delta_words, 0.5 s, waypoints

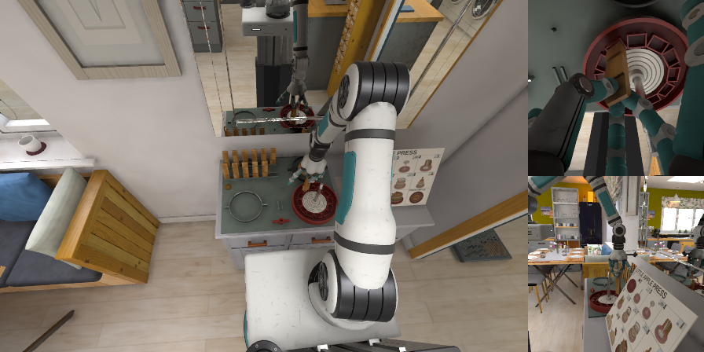R 208 849 558, 0 100 0, 58 0 -82, 6, tips 0 -10 146, 89 -29 145, 7 10 146, -6 9 147, -94 -30 144. Base. Camera 1017, 0 83 55, 100 0 0

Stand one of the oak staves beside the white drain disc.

R down 10 open 9t500527479i500499500m488479483r511475481l500500500 B500500500
